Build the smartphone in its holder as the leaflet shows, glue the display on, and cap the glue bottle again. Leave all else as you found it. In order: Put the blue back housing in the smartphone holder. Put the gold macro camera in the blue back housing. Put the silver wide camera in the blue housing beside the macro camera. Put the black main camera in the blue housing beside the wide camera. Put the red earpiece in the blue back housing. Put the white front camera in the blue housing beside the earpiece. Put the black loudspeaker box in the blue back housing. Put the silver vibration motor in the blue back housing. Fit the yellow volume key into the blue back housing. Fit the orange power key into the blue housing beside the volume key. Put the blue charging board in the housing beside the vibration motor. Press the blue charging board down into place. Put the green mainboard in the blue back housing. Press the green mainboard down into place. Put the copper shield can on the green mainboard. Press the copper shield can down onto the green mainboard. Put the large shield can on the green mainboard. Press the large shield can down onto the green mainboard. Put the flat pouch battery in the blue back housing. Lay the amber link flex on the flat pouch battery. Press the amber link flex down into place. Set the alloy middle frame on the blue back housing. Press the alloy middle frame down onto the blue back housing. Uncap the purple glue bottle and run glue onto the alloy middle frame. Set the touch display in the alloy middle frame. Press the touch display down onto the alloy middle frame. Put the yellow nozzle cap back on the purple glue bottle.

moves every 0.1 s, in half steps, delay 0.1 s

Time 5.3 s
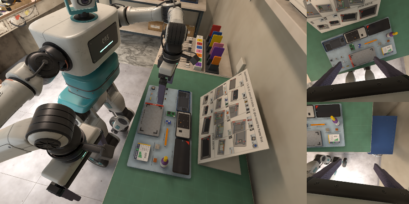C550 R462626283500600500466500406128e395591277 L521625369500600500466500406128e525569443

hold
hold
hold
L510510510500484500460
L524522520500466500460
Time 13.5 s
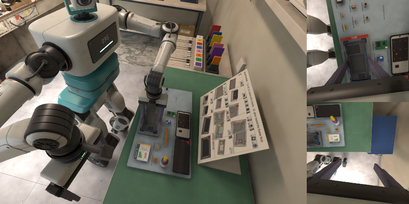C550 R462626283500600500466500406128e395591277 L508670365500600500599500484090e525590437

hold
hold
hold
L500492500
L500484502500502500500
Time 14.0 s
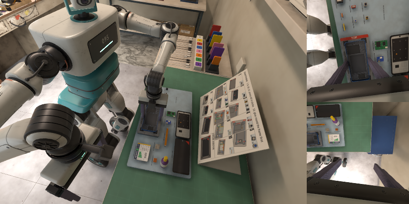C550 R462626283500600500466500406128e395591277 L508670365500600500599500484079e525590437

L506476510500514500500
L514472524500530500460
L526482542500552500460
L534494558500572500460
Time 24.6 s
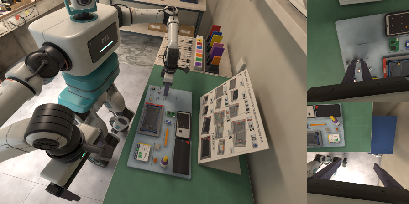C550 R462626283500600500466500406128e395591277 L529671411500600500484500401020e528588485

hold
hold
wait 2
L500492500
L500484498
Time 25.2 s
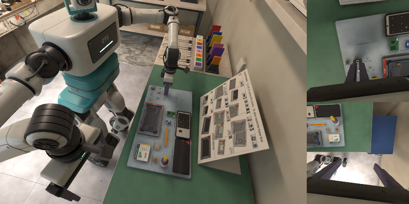C550 R462626283500600500466500406128e395591277 L529671411500600500484500401009e528588485

L494476484
L484472464
L472476432
L463486404
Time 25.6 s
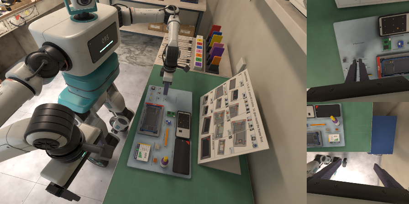C550 R462626283500600500466500406128e395591277 L526665403500600500484500401009e529586477

L457492394e505496390
L459494400e497496396
L467500420e493502420
L474508442e492506444
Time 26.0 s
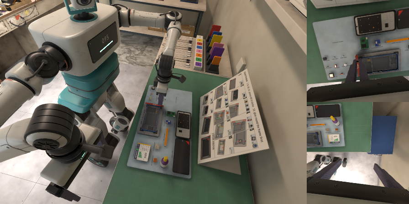C550 R462626282500600500466500406128e395591277 L518664382500600501484501401009e529585455

Re500502500 L488514468
L496516488
hold
L500502500
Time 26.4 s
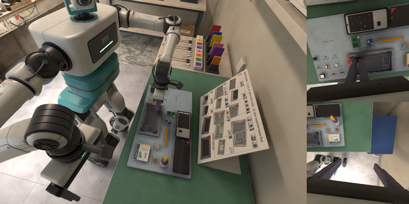C550 R462626282500600500466500406128e395591277 L516667377500600500484500401009e529587450

hold
hold
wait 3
L500506500
L500510500
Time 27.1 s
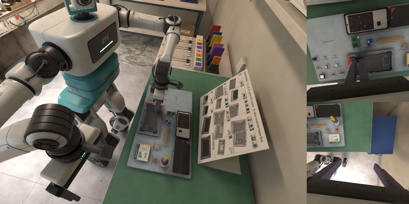C550 R462626283500600500466500406128e395591277 L516667377500600500484500401009e529588451

L500510500
L500506500
hold
hold
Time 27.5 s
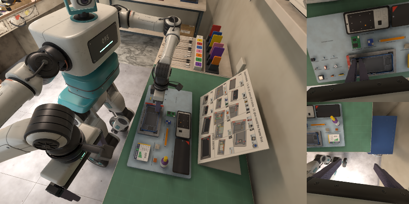C550 R462626283500600500466500406128e395591277 L516669378500600500484500401009e529588450

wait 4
L498500500
hold
L500498500
hold
hold
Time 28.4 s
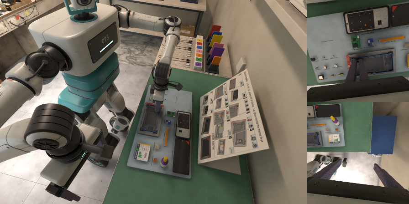C550 R462626283500600500466500406128e395591277 L516669378500600500484500401009e529588450

hold
hold
hold
L500500500500500500503
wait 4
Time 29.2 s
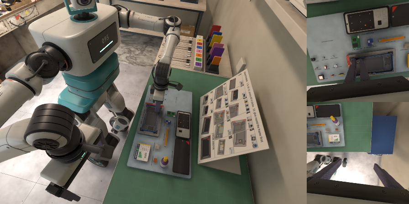C550 R462626283500600500466500406128e395591277 L516669378500600500484500401012e529588451

hold
L500492500
L500484502
L506476514
L514474534500500500511
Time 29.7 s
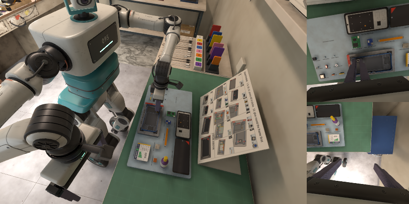C550 R462626282500600500466500406128e395591277 L516665379500600500484500401012e529586452

L526484566
L535496594
L539502606
L539502608
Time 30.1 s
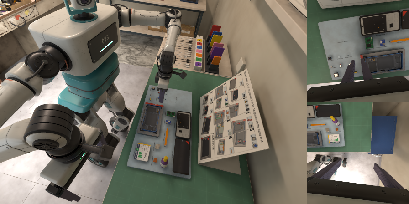C550 R462626283500600500466500406128e395591277 L523663397500600499484499401023e530585472

L537502604
L535502596e479492590
L527508576
L520514552
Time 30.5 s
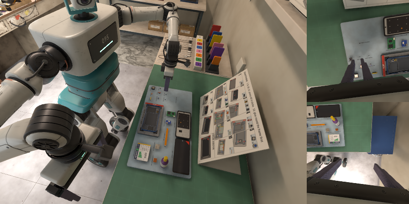C550 R462626283500600500466500406128e395591277 L530664418500600499484499401023e526584492

L510518528
L504516510502500500500
L502510502
hold
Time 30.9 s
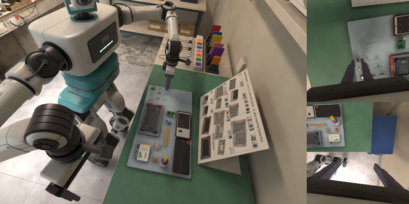C550 R462626282500600500466500406128e395591277 L532667422500600500484500401023e524586495

hold
hold
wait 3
L498510502
L498520502
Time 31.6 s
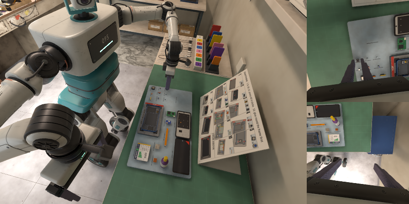C550 R462626282500600500466500406128e395591277 L532668422500600500484500401023e525586495

L500518500
L502510498
hold
L500502500
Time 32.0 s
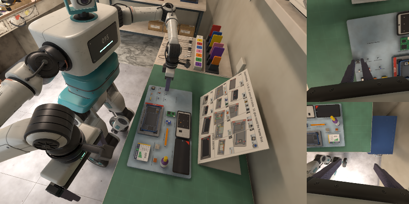C550 R462626282500600500466500406128e395591277 L532671422500600500484500401023e525587495

L500500500500500500487
L500500500
hold
hold
hold
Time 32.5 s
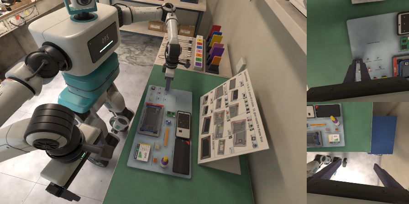C550 R462626283500600500466500406128e395591277 L532671422500600500484500401013e525588495

L500500500500500500497
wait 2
L500494500
L500486498
L496476486
L488470470
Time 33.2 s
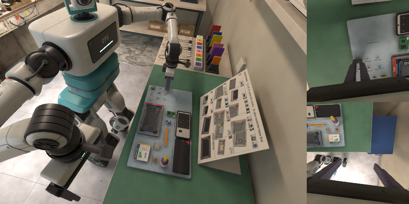C550 R462626283500600500466500406128e395591277 L532669421500600500484500401012e525586494

L476478440
L469488412
L465494402e519496400
Re500500500 L463494400e513494398
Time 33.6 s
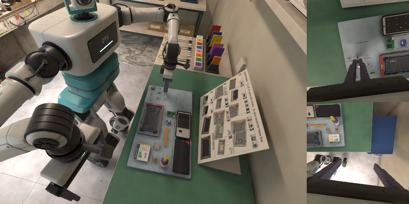C550 R462626282500600500466500406128e395592277 L526665406500600500484500401012e529585477

L463494404
L467496412
L474504432
L482510454
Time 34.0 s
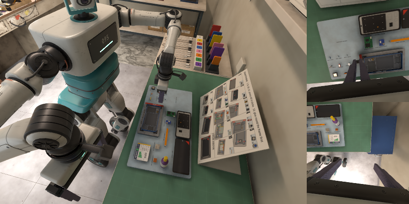C550 R462626282500600500466500406128e395591277 L519664386500600501484501401012e530585457

L490514476
L498514490
L502508498
hold
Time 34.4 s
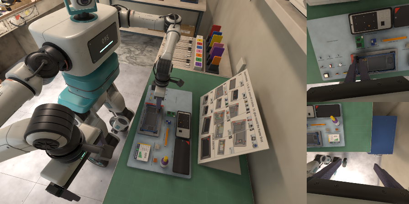C550 R462626283500600500466500406128e395591277 L517666381500600501484501401012e529587454

hold
hold
L500502500
hold
L500500500
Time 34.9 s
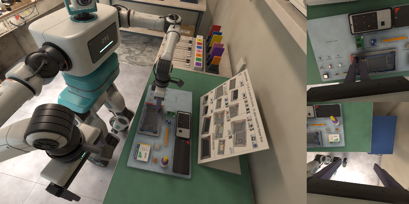C550 R462626283500600500466500406128e395591277 L517667381500600500484500401012e529587454

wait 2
L500504500
L498506500
L498506500
L500506500
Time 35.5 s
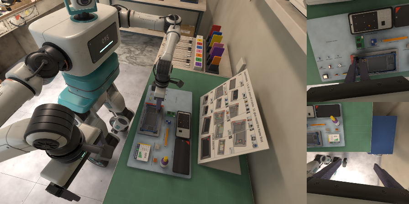C550 R462626283500600500466500406128e395591277 L517668381500600500484500401012e529588454

hold
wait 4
L500500500500500500503
hold
hold
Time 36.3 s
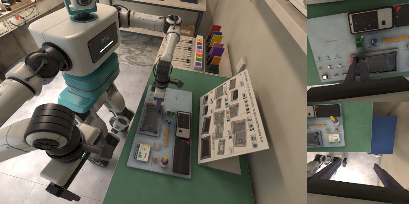C550 R462626283500600500466500406128e395591277 L517668381500600500484500401012e529588454

hold
hold
hold
L500492500
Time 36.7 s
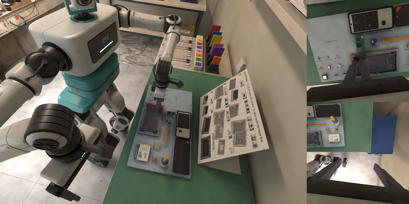C550 R462626283500600500466500406128e395591277 L517668381500600500484500401015e529588454

L500484502
L502476514
L504474534500500500505
L506484566
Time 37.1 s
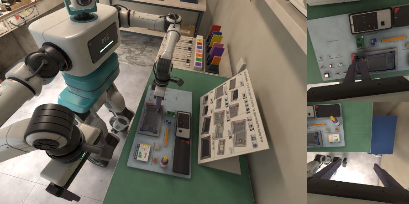C550 R462626282500600500466500406128e395591277 L517665382500600500484500401015e530586456

L507498594
L509504604500500500497
L509506598
L505512576e487498572
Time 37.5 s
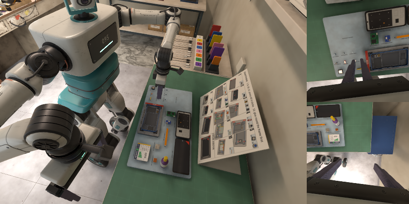C550 R462626283500600500466500406128e395591277 L519664403501600499484499401020e529585480

Re502502500 L504518550502500502507
L504518526
L502516510
L500512504
